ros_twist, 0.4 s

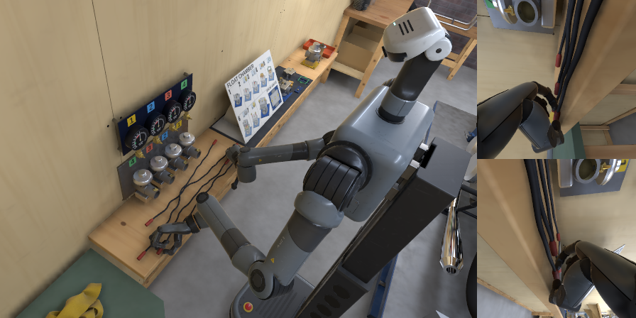R 518 -150 6, 12 -76 -64, 97 -5 24, 6, tips 16 31 107, 25 63 109, 6 44 75, -13 40 67. L 433 401 5, -15 75 -65, -89 -39 -24, 6, tips 16 -31 107, 25 -63 108, 6 -44 75, -13 -40 67. Base. Camera 10 736 1039, 35 -60 -72, -78 -61 14

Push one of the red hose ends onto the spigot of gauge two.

right_twist: {linear: {x: 0.000, y: 0.000, z: 0.000}, angular: {x: 0.00, y: 0.00, z: 0.00}}
right_gripper: {position: 0.000}
right_thumb: {thumb_x: 0.001, thumb_y: 0.014, thumb_z: 0.000}
right_index: {index_x: -0.003, index_y: -0.013, index_z: 0.000}
right_middle: {middle_x: 0.000, middle_y: 0.000, middle_z: 0.000}
right_ring: {ring_x: 0.000, ring_y: 0.000, ring_z: 0.000}
left_twist: {linear: {x: 0.000, y: 0.000, z: 0.000}, angular: {x: 0.00, y: 0.00, z: 0.00}}
left_gripper: {position: 0.000}
left_thumb: {thumb_x: 0.001, thumb_y: -0.012, thumb_z: -0.001}
left_index: {index_x: -0.003, index_y: 0.012, index_z: -0.001}
left_middle: {middle_x: 0.000, middle_y: 0.000, middle_z: 0.000}
left_ring: {ring_x: 0.000, ring_y: 0.000, ring_z: 0.000}
cmd_vel: {linear: {x: 0.000, y: 0.000}, angular: {z: 0.000}}
